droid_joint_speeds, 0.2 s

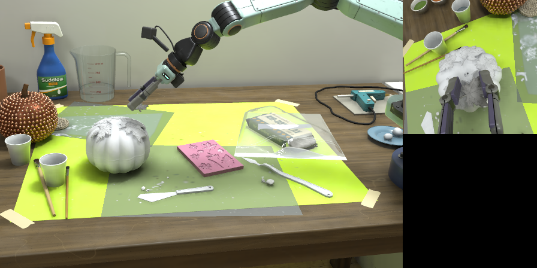R joints -53 68 52 63 28 6 138, 156 626 151, 8 71 -70, 99 -12 -1, 26. Camera -821 682 524, 89 -18 -42, -18 -98 4

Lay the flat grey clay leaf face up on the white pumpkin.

[-0.56, 0.45, -0.19, -1.14, 0.02, 0.40, -0.19, 0.75]
